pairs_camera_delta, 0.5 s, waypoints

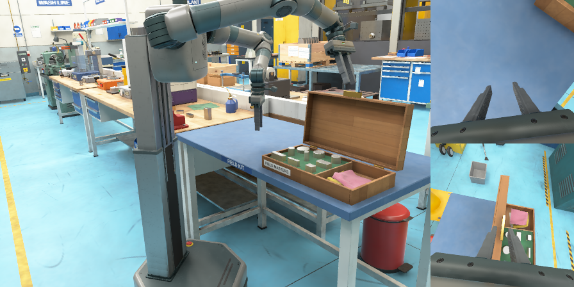R 534 -249 1413, 21 96 -19, -85 9 -52, 29. L 223 -88 1830, 5 95 30, -31 30 -90, 56. Base. Camera 566, -5 -95 -30

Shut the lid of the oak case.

R: position x=-1 y=+42 z=+3 rotation rx=+0.6 ry=+0.2 rz=-0.6 grip=-3 | L: position x=+0 y=+0 z=+0 rotation rx=-0.1 ry=+0.0 rz=+0.0 | base forward=+0 left=+0 turn_left=+0.0
